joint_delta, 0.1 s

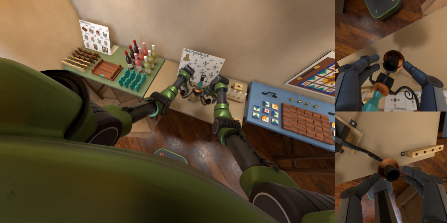R joints -10 37 49 22 -80 103, 668 -111 1011, -3 -29 -96, -8 -95 29, 50, tips 0 -33 145, 12 33 146, -12 35 146. L joints -10 37 48 -22 -78 -106, 671 117 1010, -15 -25 -96, 48 83 -29, 50, tips 0 34 145, 12 -34 146, -12 -32 147. Torso joints 844. Base. Camera 93 23 1827, 39 16 -91, 38 -92 0

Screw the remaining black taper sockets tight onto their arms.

R500493538499469508498t500500500i500500500m500498501 L500493540502468492499t500500500i500501500m500500500 B500500500
